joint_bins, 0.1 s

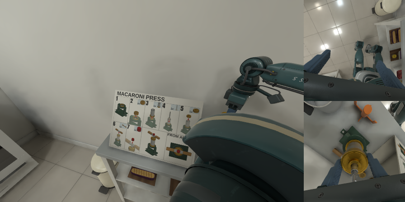R joints 75 145 -69 124 -73 94 -14, 93 -535 203, 0 0 -100, 8 100 0, 58. L joints -9 133 46 103 -39 104 -138, 322 263 416, 0 0 -100, 0 -100 0, 110. Torso joints 361. Base. Head -45 32. Camera 92 -63 491, 60 -60 -53, -71 -71 0

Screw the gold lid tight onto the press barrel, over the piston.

130 127 128 127 127 130 170 113 128 128 128 128 128 128 128 255 128 128 128 128 128 128
